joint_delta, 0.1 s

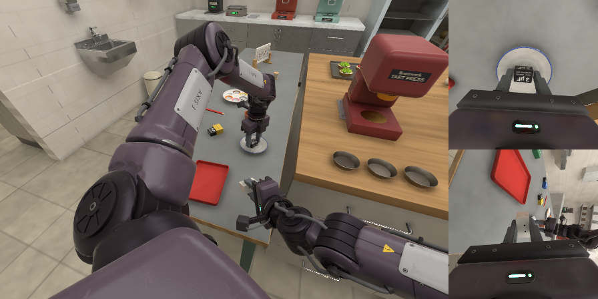R joints 102 -7 -118 104 -3 -24 -160, 342 308 103, 18 86 -48, 10 47 88, 24. L joints -59 140 7 66 -37 43 33, 543 526 23, 0 0 -100, 100 5 0, 45. Torso joints 691. Camera 101 73 557, 40 61 -68, 84 -55 0

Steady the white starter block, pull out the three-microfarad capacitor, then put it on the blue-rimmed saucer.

R500500500500500500500476 L500500500500500500500506
